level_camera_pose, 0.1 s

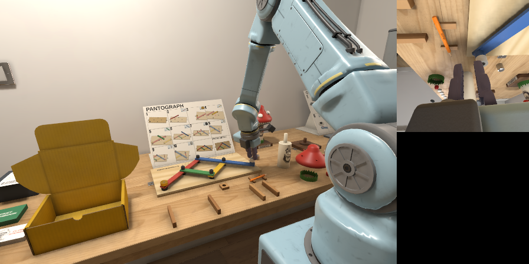R 199 315 691, 21 97 13, -54 0 84, 17. Base. Camera 403, -1 29 96, 100 5 0
R550579423521597513446500584017 B500500500

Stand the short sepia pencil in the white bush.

R548581418533592520448500585017
